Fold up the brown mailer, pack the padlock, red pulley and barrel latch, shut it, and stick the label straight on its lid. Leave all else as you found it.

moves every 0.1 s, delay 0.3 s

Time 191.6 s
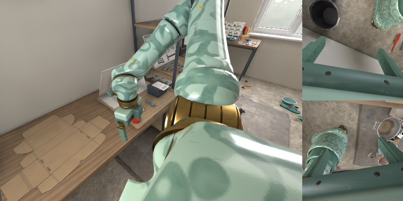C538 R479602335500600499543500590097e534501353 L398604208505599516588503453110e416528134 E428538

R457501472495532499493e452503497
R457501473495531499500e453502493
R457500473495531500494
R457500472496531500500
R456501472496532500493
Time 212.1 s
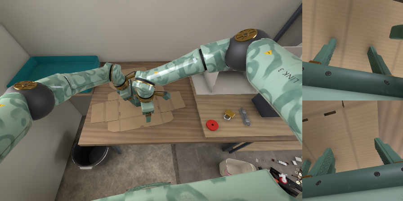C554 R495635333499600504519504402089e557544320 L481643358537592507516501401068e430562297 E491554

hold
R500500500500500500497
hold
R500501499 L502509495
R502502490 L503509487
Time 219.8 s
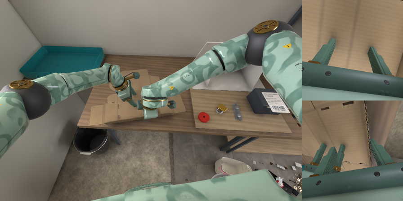C554 R493628333480592534514537408070e566540320 L480643357537593506514501401070e428561297 E491554

R499515509496499502500
R499513507495499501500
R500510506495499501500
R500506503496500501500
R501502500497500500497
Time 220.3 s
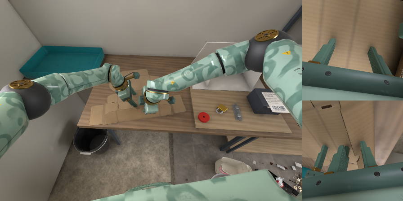C554 R492633339473592527514532406032e568545320 L480643357537593506514501401070e428561297 E491554

R502495494497500499500
R504486486498500499495
R512478477498497499500e514479500
R520476469498493498484e522476498
R530483464497490497500e526478496
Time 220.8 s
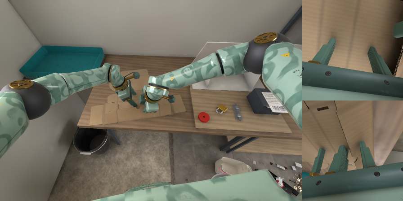C554 R492634339473594520515525404030e569546320 L480643357537593506514501401070e428561297 E491554

R537495464496487495492
R543510475497486495500
R545522490497486495500e532507490
R541525510498487496500e528512490
R532522527498487497500e522515491
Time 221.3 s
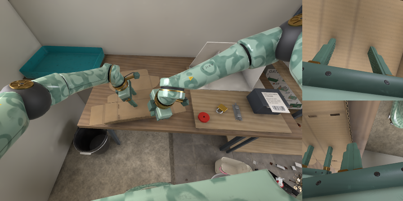C554 R504625323474596514529521407000e580535318 L480643357537593506514501401070e428561297 E491554

R517514531499488498500e509511496
R502507528501491499500e495504502
R492504525502492499500
R486505522502492499500
R481505518502492500500
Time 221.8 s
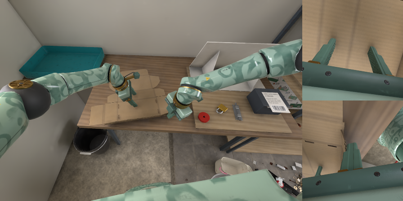C554 R522635328478597505551516416000e592541314 L480643357537593506514501401070e427561297 E491554

R476507513502492500500
R473506506502492500500
R474504500502492500500
R479503496502492500500
R484502494502492499500
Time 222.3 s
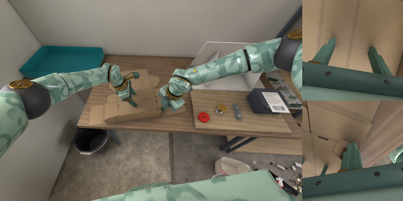C554 R515637339478597505564518425000e583542317 L480643357537593506514501401070e428561297 E491554

R489501493502492499500
R493499495502492500500
R500497499502492500500
R505492503501492500500
R512477508501493500500
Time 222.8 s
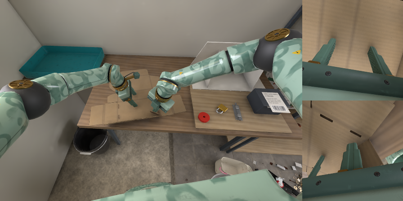C554 R505639336479598505574520436000e574544319 L480643357537593506514501401070e428561297 E491554

R518464514501492500522
R517466519499489498500
R512476524497486496538
R507487531499486495500
R504498537502487494522
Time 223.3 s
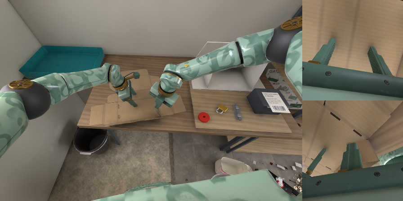C554 R509629339478597505583522448005e579536319 L480643357537593506514501401070e428561297 E491554

R503508543506489492500
R501514548509491491517
R500519547510492491500
R499524541510493492500
R499532527507495495500
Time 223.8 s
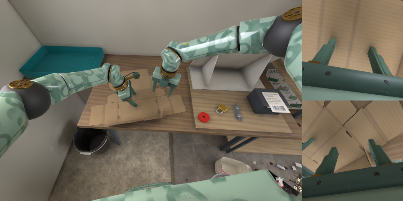C554 R513624356487599503594513470066e572534320 L480643357537593506514501401070e428561297 E491554

R499538513504498497500
R499533504
R498523501501500500503
R498512500
hold
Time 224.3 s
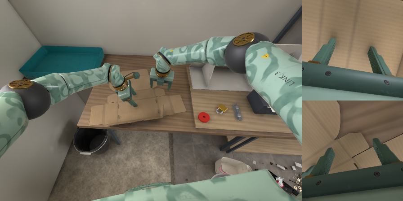C554 R513638373497599514598506480083e557548320 L480643357537593506514501401070e428561296 E491554

hold
hold
hold
R496502503500499501500
R493500505
R493500505500499501500
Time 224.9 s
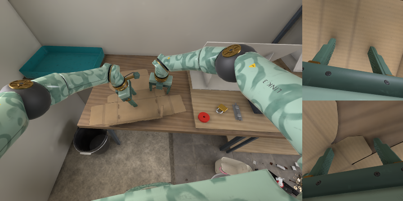C554 R512644373498599515598505480086e554552319 L480643357537593506514501401070e428561297 E491554

R495500502500499500497
R498498501
R498495501
R497492501
R496490501
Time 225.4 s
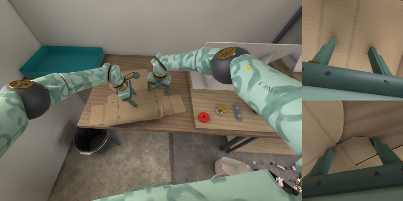C554 R510643374498599514598505482084e551554318 L480643357537593506514501401070e428561297 E491554

R494487500
R493486500
R494490500
hold
hold
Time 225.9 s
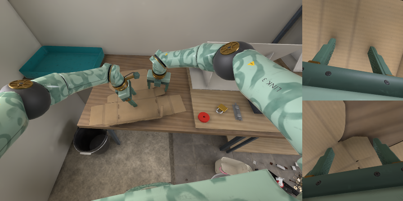C554 R509639374498599514598504482084e552550319 L480643357537593506514501401070e428561297 E491554

hold
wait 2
R506506502501500504500
R512511503501500506500
R510515502501500505503
R502515500501500503500
